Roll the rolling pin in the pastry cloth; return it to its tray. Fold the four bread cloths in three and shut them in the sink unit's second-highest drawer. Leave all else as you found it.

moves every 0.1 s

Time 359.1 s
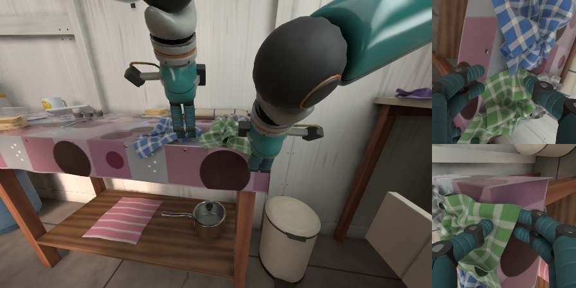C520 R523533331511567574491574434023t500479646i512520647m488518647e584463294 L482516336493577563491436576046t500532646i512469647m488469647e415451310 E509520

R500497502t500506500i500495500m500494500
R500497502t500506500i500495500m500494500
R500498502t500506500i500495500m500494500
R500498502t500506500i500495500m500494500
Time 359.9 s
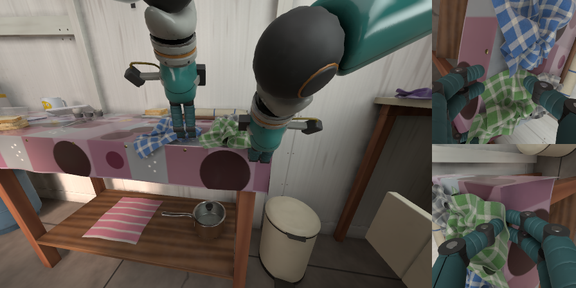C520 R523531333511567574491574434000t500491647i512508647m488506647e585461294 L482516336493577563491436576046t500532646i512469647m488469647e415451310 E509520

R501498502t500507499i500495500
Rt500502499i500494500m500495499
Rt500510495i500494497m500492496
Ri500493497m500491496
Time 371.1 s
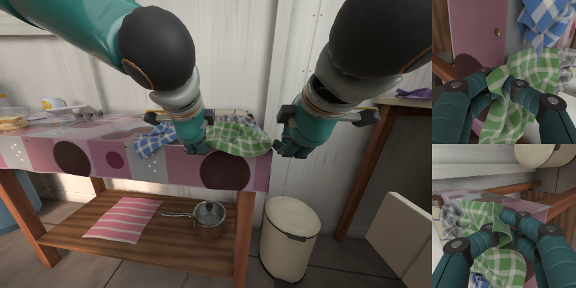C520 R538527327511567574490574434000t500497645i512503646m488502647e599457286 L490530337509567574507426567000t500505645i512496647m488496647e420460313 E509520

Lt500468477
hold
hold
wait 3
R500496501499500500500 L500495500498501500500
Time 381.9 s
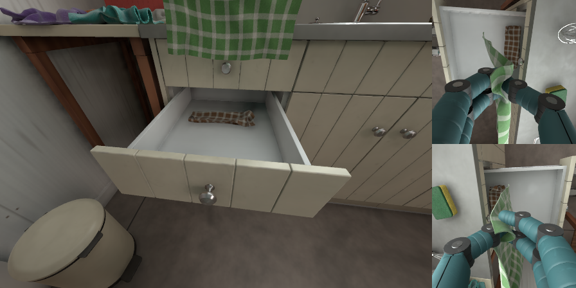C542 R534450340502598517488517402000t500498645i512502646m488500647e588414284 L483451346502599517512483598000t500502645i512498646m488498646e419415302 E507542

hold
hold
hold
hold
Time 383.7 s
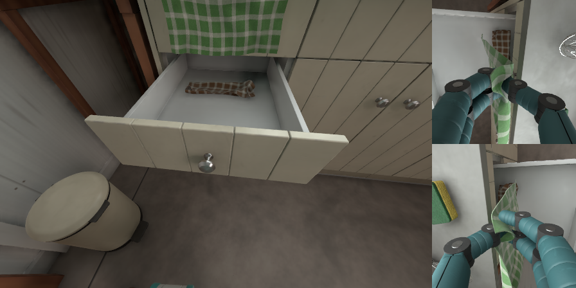C549 R529469352503596526489527404000t500498645i512502646m488500647e587421291 L478472358503596527511473596000t500502644i512498646m488498646e412423306 E507549

R498528509503500500500e501512505 L496528509503500500500
R498528508503500500500e501511504 L497529507503500499500
R499530506503500500500 L498530506503501499500
R498529506503500500500 L498530507503501500500
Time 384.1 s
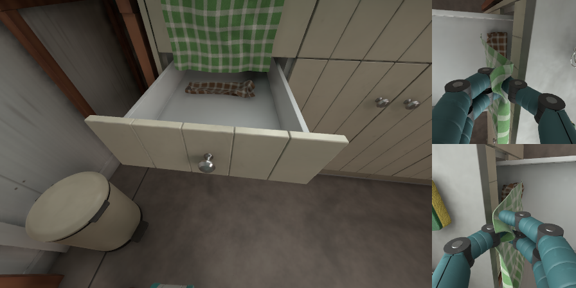C549 R528481355503595531489531406000t500498645i512502646m488500647e587426293 L477485361504595531511469594000t500502644i512498646m488498646e410429307 E507549

R499530506503500499500 L498530507503500500500m500526484
R499530506503500499500 L498529506503500499500e498509502
R499527505503500500500 L498527505
R499524505502500500500 L499524505502500500500
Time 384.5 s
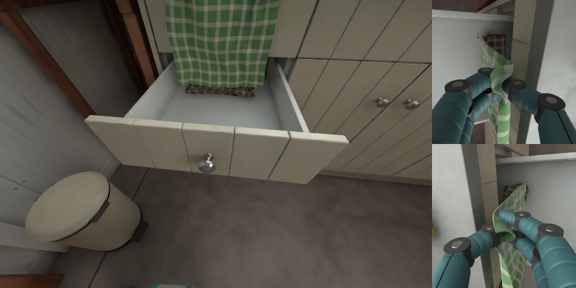C549 R528494358504594535489535407000t500498645i512502646m488500647e587432295 L476497364504594534511465593000t500502644i512498646m488498646e409434308 E507549

R499520504502500500500 L499521504502500500500
R500516503502500500500 L499516503502500500500
R500511502 L499511502
R500507502 L500507502
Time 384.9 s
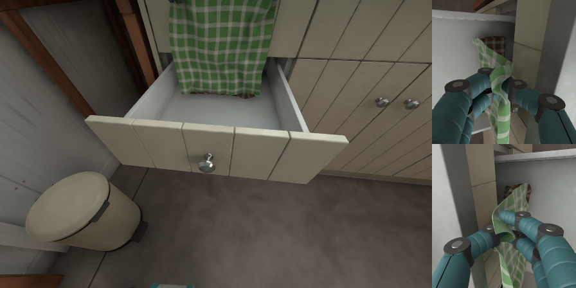C549 R527501360504593537489537408000t500498645i512502646m488500647e586436297 L476505366504593537511463592000t500502644i512498646m488498646e409437309 E507549

R500503501 L499503501501500499500
hold
hold
L500500500
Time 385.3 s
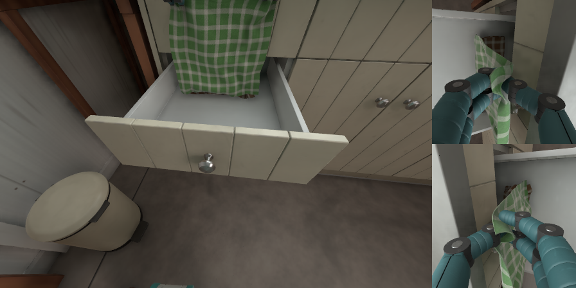C549 R527502360504593537489537408000t500498645i512502646m488500647e586437297 L476506366505593537510462592000t500502644i512498646m488498646e409438309 E507549

hold
hold
hold
hold
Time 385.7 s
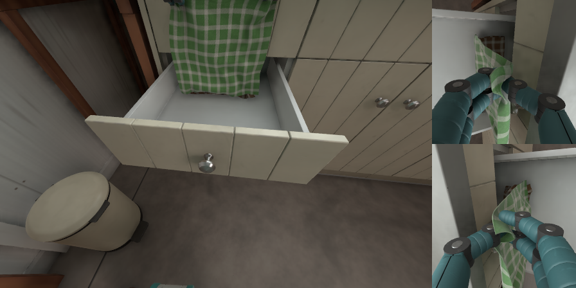C549 R527502360504593537489537408000t500498645i512502646m488500647e586437297 L476506366505593537510462592000t500502644i512498646m488498646e409438309 E507549

hold
hold
hold
hold
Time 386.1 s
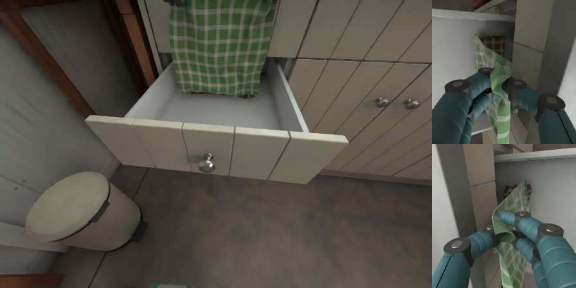C549 R527502360504593537489537408000t500498645i512502646m488500647e586437297 L476506366505593537510462592000t500502644i512498646m488498646e409438309 E507549

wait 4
R500502497 L500501497499501501500
R499505493e500497500 L499503493
R499508490499500499500 L499506490498500500500
R499510488498500499500 L499509488498500500500
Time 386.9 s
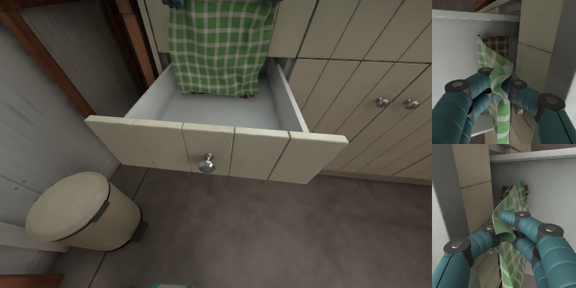C549 R527503358504593537489537408000t500498645i512502646m488500647e586436297 L475507364504593536511463592000t500502644i512498646m488498647e408438309 E507549

R499513487498500500500t500530478 L499512487498500501500
R499513487498500501500 L498513487497500501500
R499513488498500500500 L498513488497500500500
R498514488497500500500 L498513488498500500500
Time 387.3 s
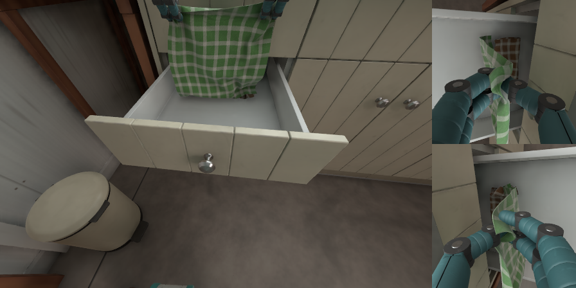C549 R526510352504594534490534406000t500498645i512502646m488500647e588438297 L475512358503595532511468594000t500502644i512498646m488498646e407440309 E507549

R498514488497500500500 L498514488498500500500
R498513488498501500500 L499514488497501500500
R499513488498501500500 L499513489
R499513488497500501500 L498513488498500500500
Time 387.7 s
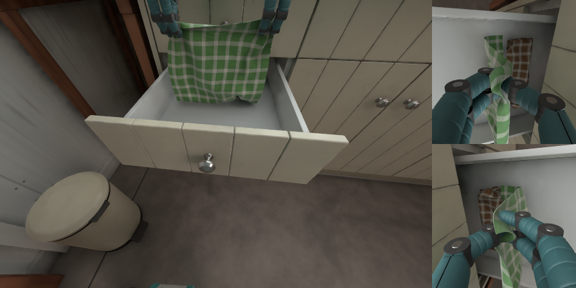C549 R526515347504595531489531406000t500498645i512502646m488500647e588441297 L474518353503595529512470595000t500502644i512498646m488498646e406443309 E507549

R499513488 L498513488497500500500
R499513488498500500500 L499512489e499503500
R499511490498500500500 L499510490498500500500e500500500
R499507493498500500500 L499507493
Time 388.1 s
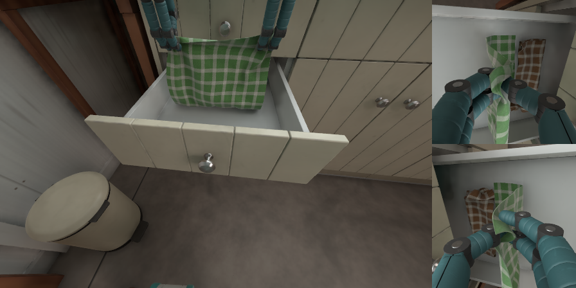C549 R525521342503596527489528404000t500498645i512502646m488500647e589444297 L474523348503596527511473596000t500502644i512498646m488498646e405444309 E507549

R500503497 L499504497
R500502499
L500500500
hold
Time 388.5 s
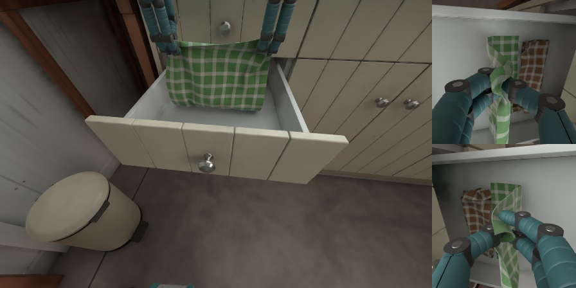C549 R525522341503596526489526404000t500498645i512502646m488500647e589444297 L474525347503597526511474596000t500502644i512498646m488498646e405444309 E507549

hold
hold
R501503503501500500500 L500503503
R501506507 L501507508501500500500
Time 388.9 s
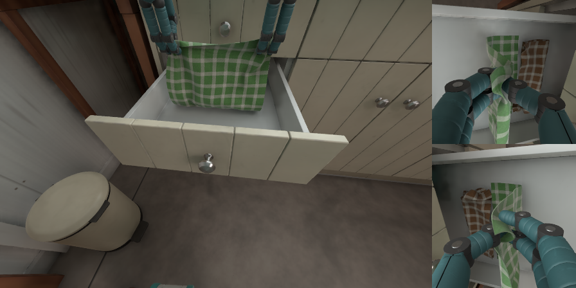C549 R525523341503596527489527404000t500498645i512502646m488500647e589445297 L474525347503597526511474596000t500502644i512498646m488498646e406445309 E507549

R502511512502500500500 L502511512503500500500
R502514516504500499500 L502513515504500500500
R502515517504500499500e494507503 L502515516504500500500
R502514517504500500500e494507503 L501515517504500500500
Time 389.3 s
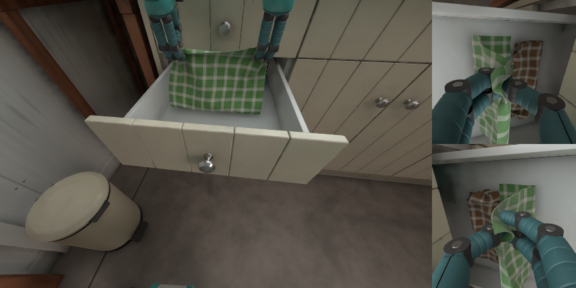C549 R526528348504595531489531406000t500498645i512502646m488500647e587448298 L474531354503595530511469595000t500502644i512498646m488498646e408449310 E507549

R502515517504500500500 L502514517504500499500
R502515516504500500500 L502514517504500499500
R502514517504500499500 L502514517504501500500
R502514517504500499500 L502514517504501500500
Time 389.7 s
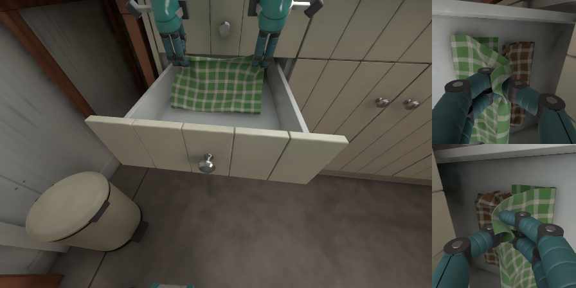C549 R527534355504593536489536407000t500498645i512502646m488500647e584453300 L475537361504593536511464593000t500502644i512498646m488498647e411453312 E507549

R502514517504500500500 L502514517504500499500
R503513516504500500500 L502513517504500499500
R502511513503500499500 L502510513503500500500
R501507510502500499500 L501507509502500500500
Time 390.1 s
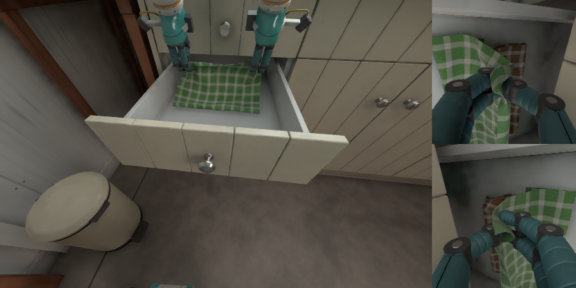C549 R528540362505591541490541409000t500498645i512502646m488500647e582457300 L476543368504591540511459591000t500502644i512498646m488498647e414458313 E507549

R501503505 L500503505
R500501501501500500500
L500500500
hold
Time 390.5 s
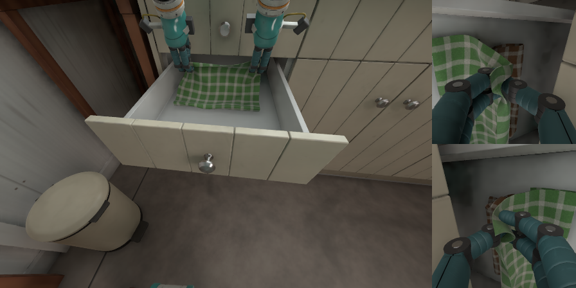C549 R528541364505591542490542410000t500498645i512502646m488500647e581458301 L476544370504591541510459590000t500502644i512498646m488498647e415459313 E507549

hold
R500503500 L500503500501500499500
R500507499501500500500 L500506499502500499500
R500510496 L499509497502500499500e500502500
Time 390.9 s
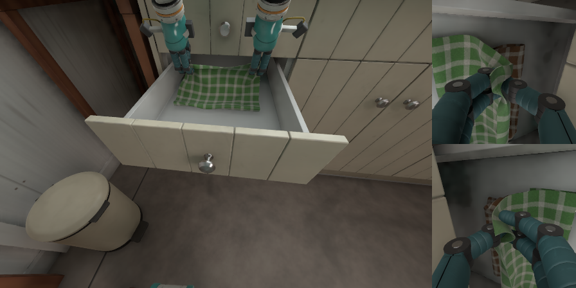C549 R528542364505590543490543410000t500499645i512502646m488500647e581459301 L476545370505590542510457590000t500502644i512498646m488498647e414460313 E507549

R499511494502500501500 L500510495502500499500
R499511492 L499510493502501500500
R499511491502500500500 L499511491502501500500
R499510490 L499510491502500499500
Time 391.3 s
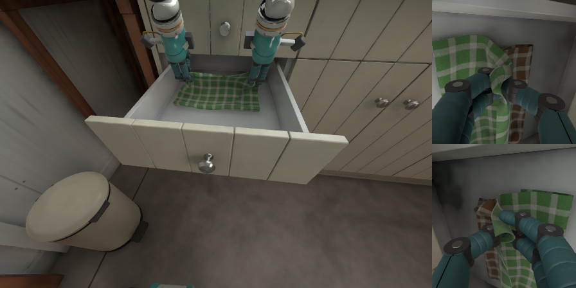C549 R527548360504589545490545411000t500499644i512502646m488500647e582462300 L476550366506589545510454588000t500502644i512498646m488498647e414462313 E507549

R499510489501500499500 L499510490
R499510489502500499500e500503500 L499509491502500500500
R498510489502500500500e500503500 L498509491502500500500
R498509489502500500500 L498509491502500500500
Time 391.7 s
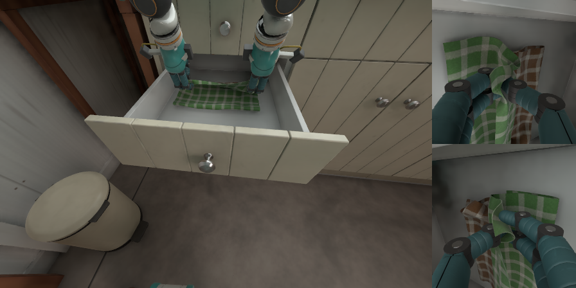C549 R527552355505588547490548413000t500499644i512502646m488500647e582463300 L475554362506588548510452587000t500502644i512498646m488498647e412465312 E507549

R499509490503500500500 L499508491503500500500
R499511489503500500500 L499509490503500500500
R499510489503501500500 L499508490503500499500
R499508490502500499500 L499507492503500499500
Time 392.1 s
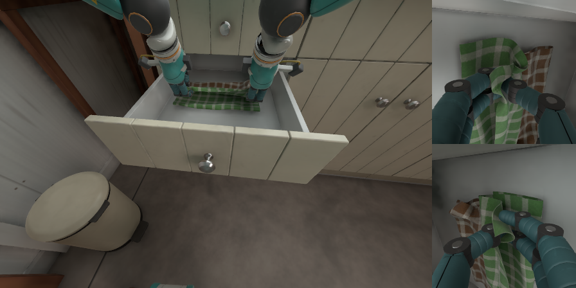C549 R526556351505586551490552415000t500499644i512502646m488500647e583467299 L475557358506585552509448585000t500502644i512498646m488498647e411468311 E507549

R499507492502500499500 L499506493
R499504495 L500503496501500500500
L500501498
hold
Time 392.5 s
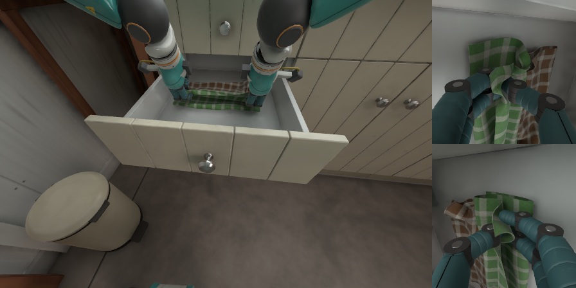C549 R526557349506585553490553416000t500499644i512502646m488500647e583469299 L475559357506585553509447584000t500502644i512498646m488498647e410470310 E507549

hold
R500500499 L499500499
R500500498501500500500 L499500498501500500500e500498500
R499500497502500500500 L498501496502501500500e500499500
R499501496503500500500 L498501494502501500500
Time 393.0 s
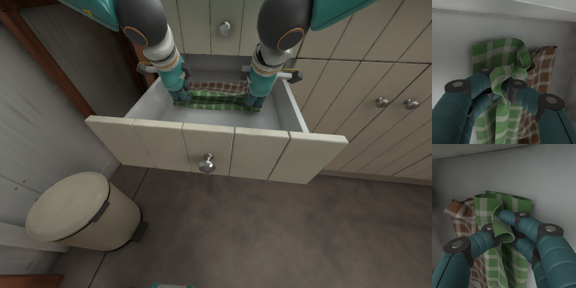C549 R526557348506584554490555417000t500499644i512502646m488500647e583469299 L474559355507584554510445583000t500502644i512498646m488498647e410469310 E507549

R499501495 L497501494
R500500497 L498499497501500500500
R500500499501500500500 L499500499
hold
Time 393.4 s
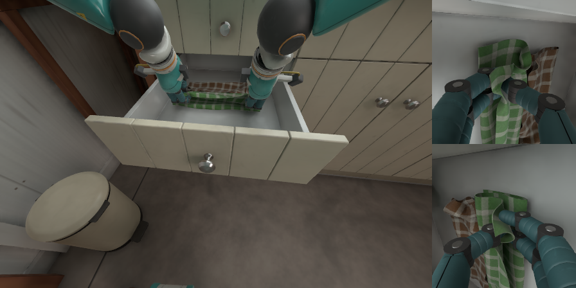C549 R525558347506583556490556418000t500499644i512502646m488500647e583470299 L474559354507583555510444582000t500502644i512498646m488498647e409470310 E507549

hold
R500500500
Ri500476485 Lt500471479i500525485m500525484
Rt500520486i500484490m500484489 Lt500480486i500516490m500517489
R500500500499500499500t500500497i500501498m500502497 L500499500t500500497i500499498m500499497
R500499499t500485501i500513501m500515500 L500498499499500501500t500514501i500487500m500487500
R500498499499500500500t500482502i500515502m500517501 Lt500517502i500484501m500485501
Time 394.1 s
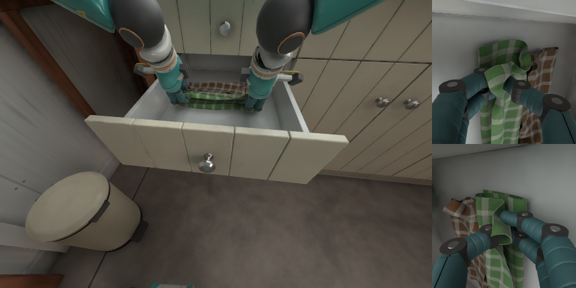C549 R525557347506583555491555417000t500498641i512506644m488502644e583469299 L474558354506583555510445583000t500508644i512492646m488491646e409470310 E507549

R500499499498500500500t500479504i500518503m500520502 L500499499499500500500t500518503i500485502m500486501
R500499499t500477505i500512501m500523503 L500499498t500508501i500493501m500494500
R499499499499500500500t500488503i500503500m500512502 L500498499499499500500t500501500i500498500m500499500
R500498499t500500501i500498500m500501501 Li500501500
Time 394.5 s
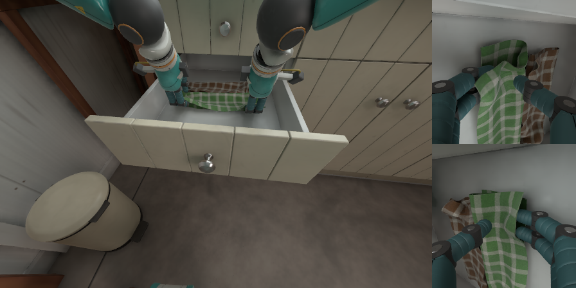C549 R525557346506584553491554416027t500477646i512520647m488522647e583469299 L474558354506584554509446584020t500520645i512482647m488482647e409469310 E507549

R500499500499500500500t500505500m500496500 L501499500499500500500
R500499500
Rm500497500
hold
Rm500499500
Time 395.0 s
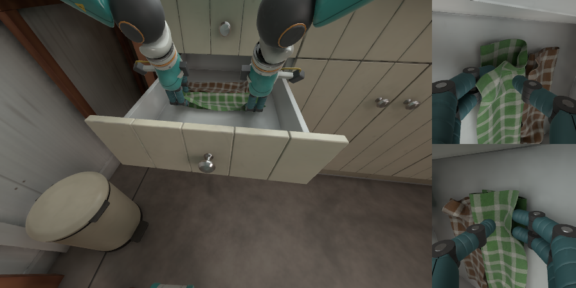C549 R525556346506585553491553416019t500482646i512517647m488517647e583468299 L474558353506585553510447584019t500519645i512483647m488483647e409469310 E507549

hold
L500500499
R499500497499500500500 L499500496499500500500
R499499492498500501500 L499499492498500500500
R498499487497500501500 L498498488497500501500
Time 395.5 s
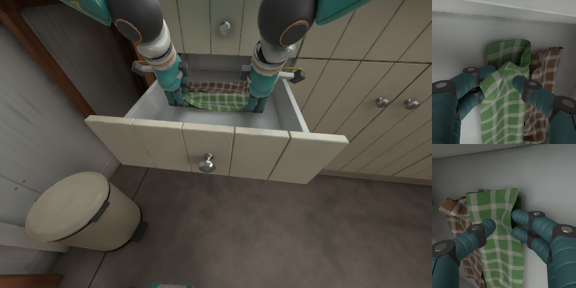C549 R525556344506586551490551415018t500482646i512517647m488517647e584468299 L473558351506586551510448585019t500519645i512483647m488483647e408468310 E507549

R498498484496501501500 L498498484496500501500
R498494483496500501500 L498495482495500500500
R498489484495500500500 L497489482495500500500
R498481486494500500500 L497480484494500501500e495480500
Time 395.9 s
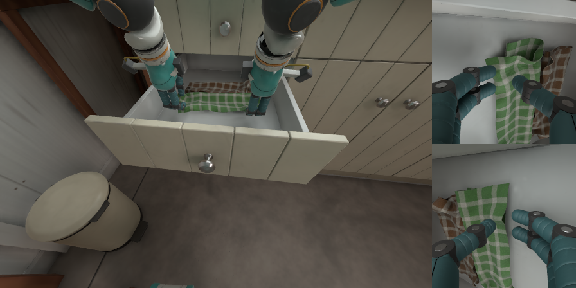C549 R524553337505589545490545411018t500482646i512517647m488517647e585466299 L472554343505589545510455589019t500519645i512483647m488483647e406466309 E507549

R499473488493500501500 L498472486493500501500
R501467490494500501500 L499467487493500501500
R502464491495500500500 L499463489495500501500
R505460493497500500500e510469496 L499459493e493472495
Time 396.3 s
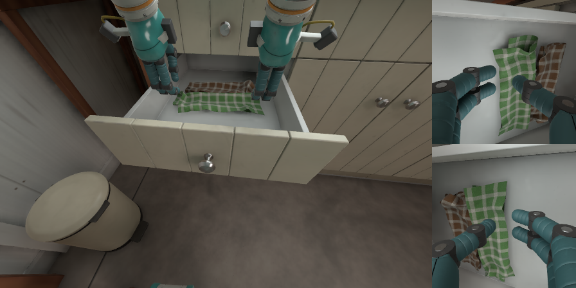C549 R524538332504593538490538408018t500482646i512517647m488517647e589456298 L472539338504593538510462592019t500519645i512483647m488483647e403455308 E507549

R507457494 L499457495e495472495
R509457495 L500456496e494472494
R508460496499501500500 L500458497499500500500
R506468497 L500467498
